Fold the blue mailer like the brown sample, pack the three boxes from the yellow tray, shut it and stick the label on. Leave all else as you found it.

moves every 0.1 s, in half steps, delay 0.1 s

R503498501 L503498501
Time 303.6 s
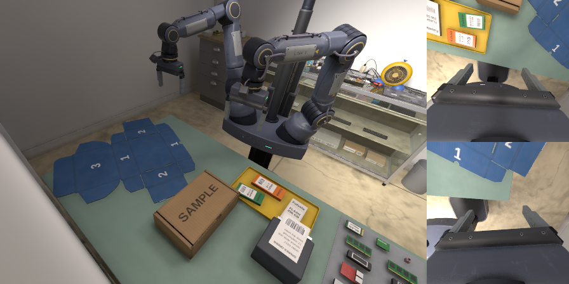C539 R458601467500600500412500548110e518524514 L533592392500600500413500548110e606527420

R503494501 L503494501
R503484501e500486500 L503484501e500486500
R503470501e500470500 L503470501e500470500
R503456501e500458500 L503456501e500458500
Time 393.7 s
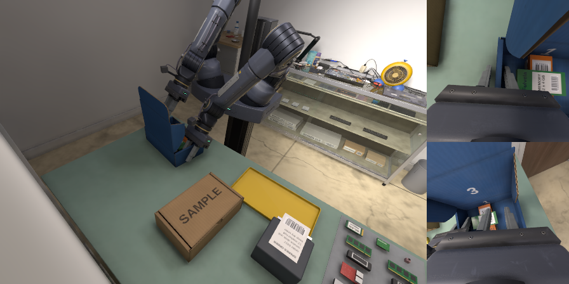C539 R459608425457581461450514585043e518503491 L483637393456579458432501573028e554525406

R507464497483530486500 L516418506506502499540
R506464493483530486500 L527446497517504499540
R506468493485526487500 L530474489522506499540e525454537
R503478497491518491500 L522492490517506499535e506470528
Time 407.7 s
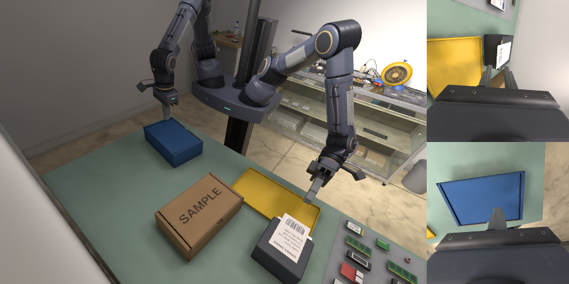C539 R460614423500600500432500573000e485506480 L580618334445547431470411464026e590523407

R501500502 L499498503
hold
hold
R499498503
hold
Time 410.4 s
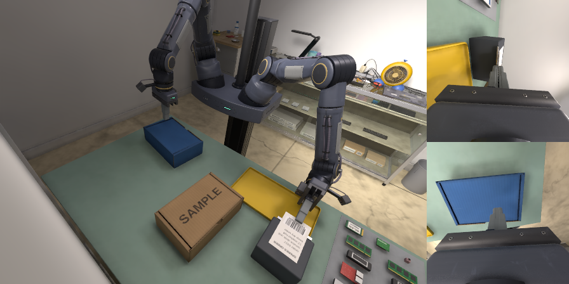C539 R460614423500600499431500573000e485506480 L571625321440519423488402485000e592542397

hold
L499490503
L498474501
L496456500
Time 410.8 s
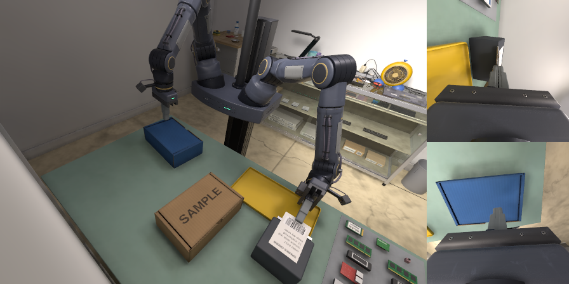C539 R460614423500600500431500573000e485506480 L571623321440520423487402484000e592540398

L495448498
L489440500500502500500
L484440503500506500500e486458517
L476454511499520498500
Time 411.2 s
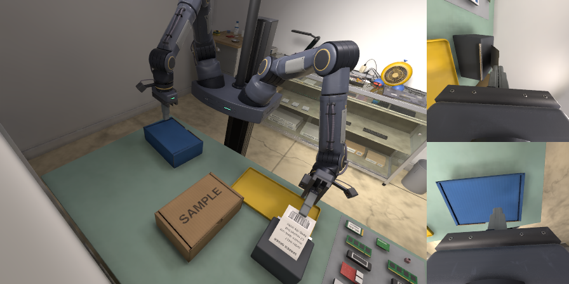C539 R460614423500600500431500573000e485506480 L569612321439521424487402484000e590532401

L469468518499534498500
L468480526500540500500
L467484528500540500500
L462486533500540500500
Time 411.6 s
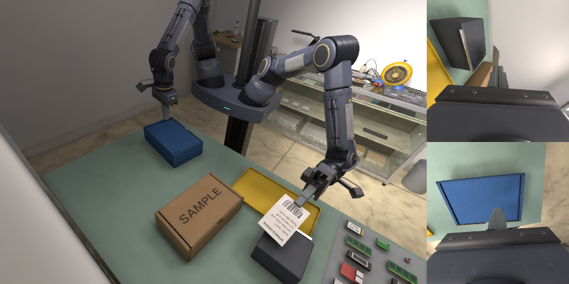C539 R460614423500600500431500573000e485506480 L563607325421521442483402488000e590531401

L456488538500540500500
L447490544500540500500
L440492551500540500500
L430496563500540500500
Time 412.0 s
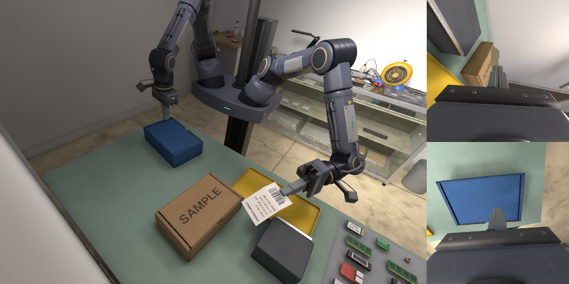C539 R460614423500600500431500573000e485506480 L552605333408521466480402494000e588533400

L418498572500540500500
L411500580500542500500
L413502579500540500500
L413504579500540500500
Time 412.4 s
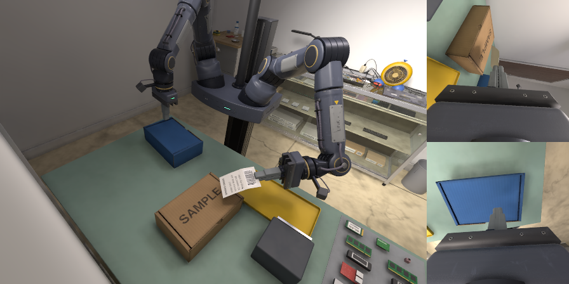C539 R460614423500600500431500573000e485506480 L535606349402521494479402500000e581532399

L413502579500540500500
L414502581500540500500
L414504583500540500500
L415504580502538499500
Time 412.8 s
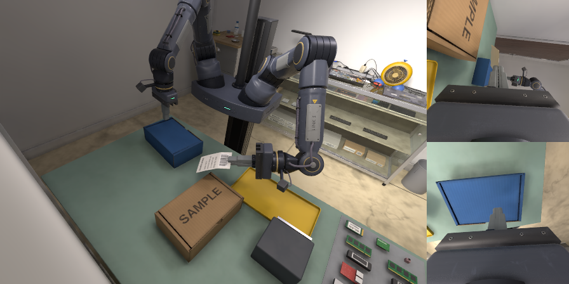C539 R460614423500600500431500573000e485506480 L517607365405521522480402506000e572532399

L414502581500540500500
L414502581499542498500
L419504578499540498500
L419506583500538500500
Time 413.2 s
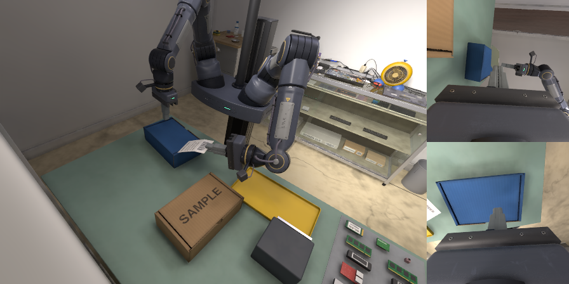C539 R460614423500600500431500573000e485506480 L499608381415522549481402511000e559533400

L425508582500534500500
L426512588500530500500
L430514587500526500500
L443512574500520500500
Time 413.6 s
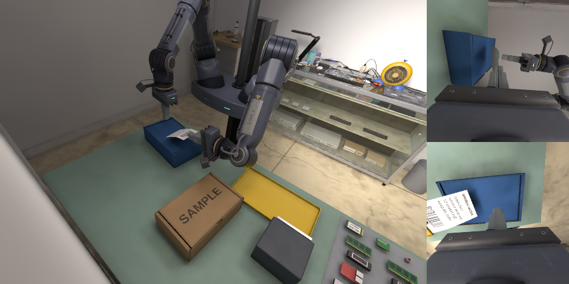C539 R460614423500600500431500573000e485506480 L483611398428521566484402515000e547536402

L457508555500514500500
L477506532500508500500
L492500512
hold
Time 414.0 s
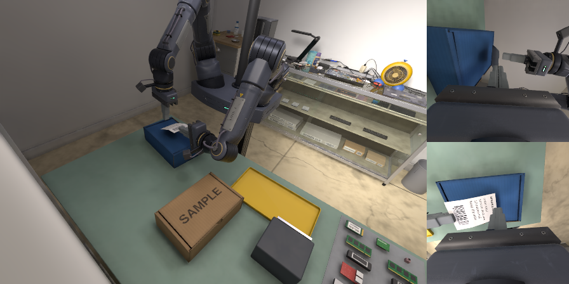C539 R460614423500600500431500573000e485506480 L477612406433521571485402516000e542537404

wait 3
L501500502
L502500499
hold
hold
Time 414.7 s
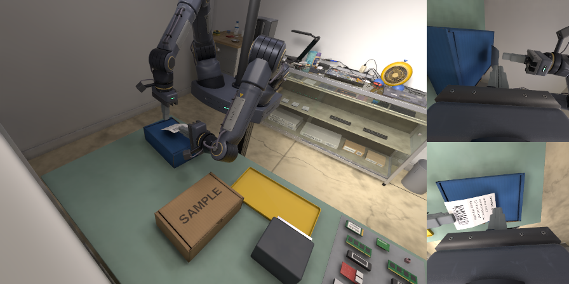C539 R460614423500600500431500573000e485506480 L478612405433521571485402516000e542537404

hold
R501504502 L488510517
R501512502 L476522529
R501520502 L480532524
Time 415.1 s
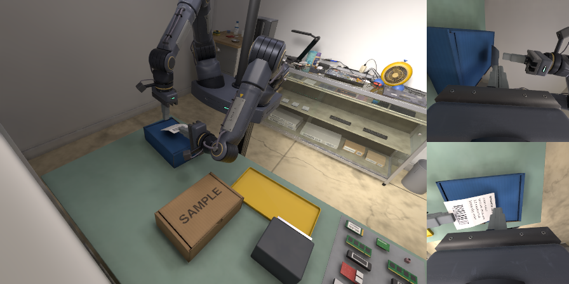C539 R460614423500600499431500573000e485507480 L476614407433521571485402516000e540538404

R501524502e505514482 L492536512
R501522502e506514484 L503538501
R503520501e501512487 L505534498
R501532502 L504522498
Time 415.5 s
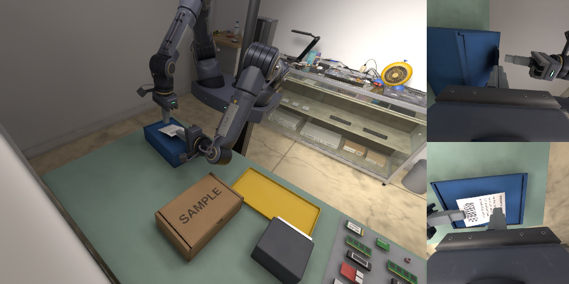C539 R460619423500600499431500573000e485509477 L474621409433521571485402516000e539544402

R501544502
R499544503
R499532503
R501516502
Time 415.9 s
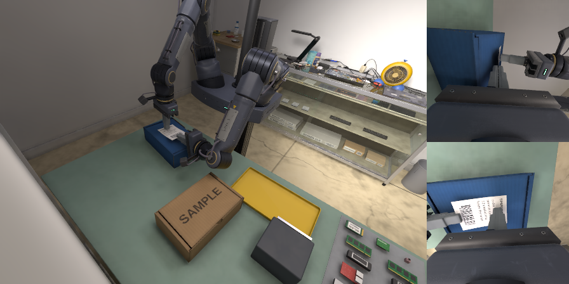C539 R460628423500600500431500573000e484513473 L475623408433521571485402516000e539545402

L502498504500500500512
hold
L501500502
hold
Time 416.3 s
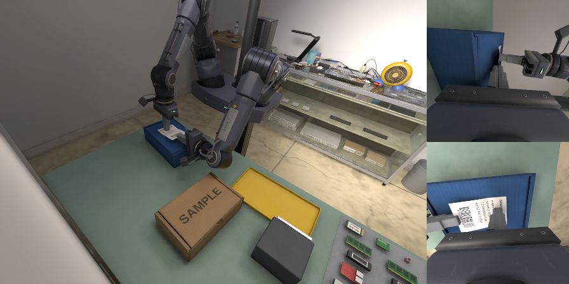C539 R460628423500600499431500573000e484513473 L475623408433521571486402516012e539545402

L504498498
L516492486
R501508502500500500528 L533484467
R504490500 L548472450
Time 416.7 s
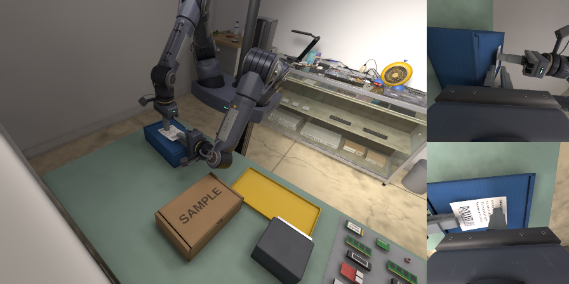C539 R460628423500600499431500573000e484513473 L477623406433521571485402516012e540545401

R512474492 L557464441500500500528
R531470471 L564454434
R548484452 L570454431
R549506454 L572456426
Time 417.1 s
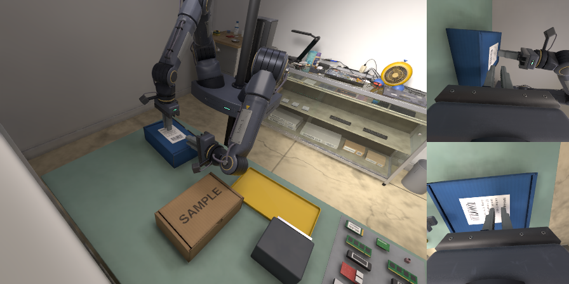C539 R466624417499600499431500573028e488513472 L491614391433522571485402516014e548542399

R533520467 L571462428
R515526484 L559468441
R505524496 L544476456
R499514503 L523486479
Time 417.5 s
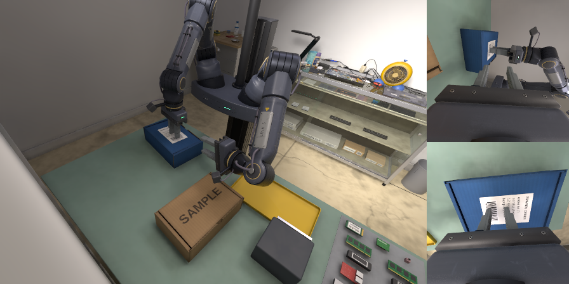C539 R470628412499600500431500573028e490517469 L502608379433522571485402516040e555545396

hold
hold
hold
hold
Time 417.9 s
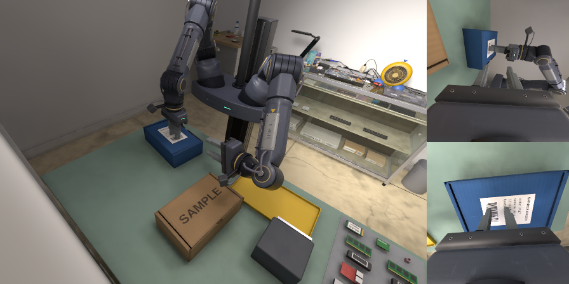C539 R470628412499600499431500573028e491517469 L504607377433521571485402516040e556545396

hold
L496500502
hold
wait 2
R497482508
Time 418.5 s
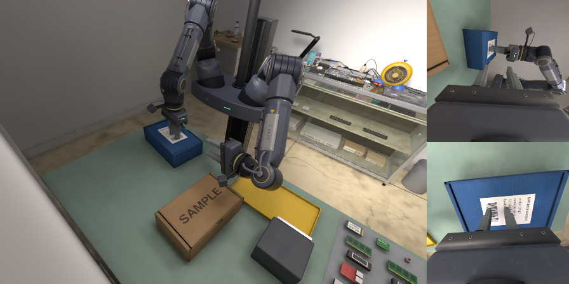C539 R470628412499600499431500573028e491517469 L504607377433521571485402516040e555546396

R492452512502500499540
R477422528499500498540
R463410545499500498540
R446414560500500500540
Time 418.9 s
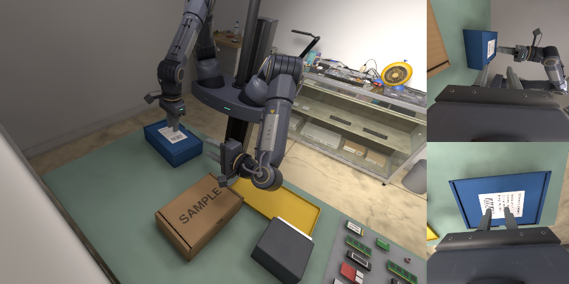C539 R466614417500600499431501573032e488509477 L504607377433521571486402516040e556545396

R443428563500500500538
R449442556e483464549
R463458543e490476535
R480476524
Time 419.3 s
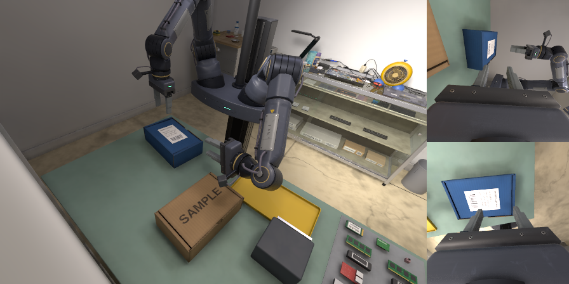C539 R455601428500600499431501573068e484500488 L504607377433521571485402516040e556545396

hold
hold
hold
hold
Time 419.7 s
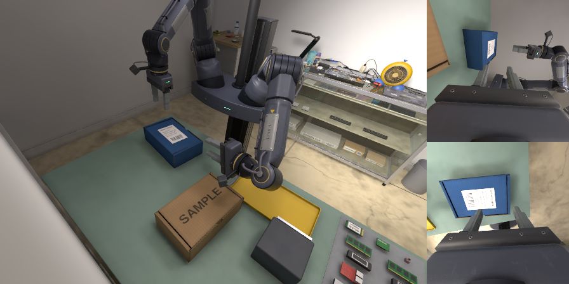C539 R455601429500600499431500573070e484500489 L504607377433521571485402516040e556545396

hold
hold
hold
hold
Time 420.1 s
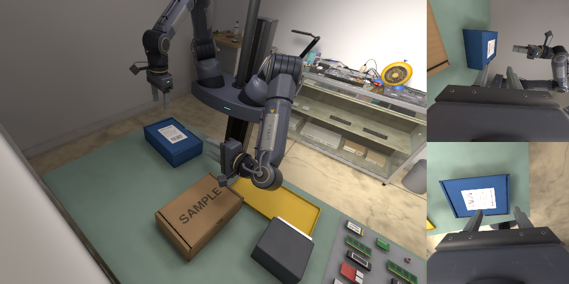C539 R455601429500600499431500573070e484500489 L504607377433521571485402516040e556545396

hold
hold
hold
hold
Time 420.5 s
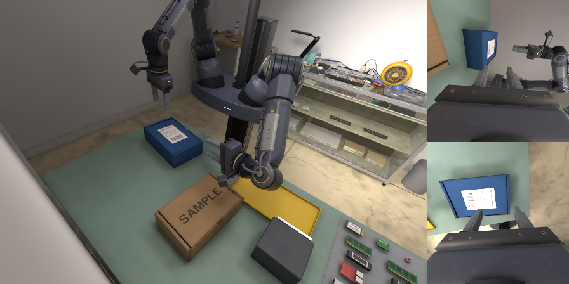C539 R455601429500600499431500573070e484500489 L504607377433521571485402516040e556545396

done
